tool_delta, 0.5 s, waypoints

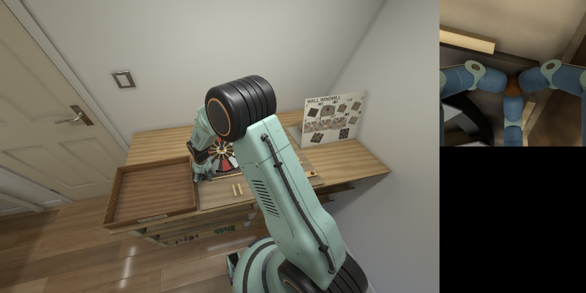R -86 703 386, 0 100 1, -100 0 5, 13, tips 0 -14 131, 13 7 131, -12 7 131. Base. Head -12 50. Camera 1561, 0 77 64, 100 0 0

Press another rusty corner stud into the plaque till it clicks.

R500499488500500500489t500503500i494497498m505496498 B500500500
